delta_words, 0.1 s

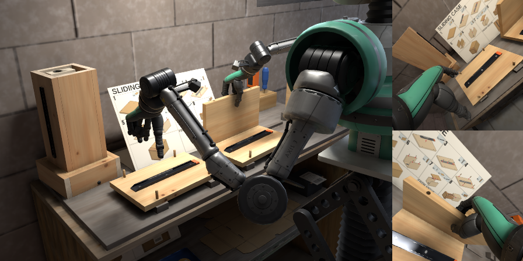R 125 444 1335, 1 100 2, -69 -1 72, 19, tips 15 30 125, 24 64 125, 6 64 124, -10 43 56, -22 42 51. L -127 412 901, 0 100 0, 49 0 -87, 96, tips 15 12 123, 24 -105 124, 7 -106 126, -10 -40 66, -21 -39 59. Base. Camera 1454, -1 38 92, 100 3 0

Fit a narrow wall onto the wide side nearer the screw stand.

R up 14 tipaway 0 open 8t500495500i500504500m500504500r500498507l501497504 L right 0t500500500i499499500m500500500l500500500 B500500500
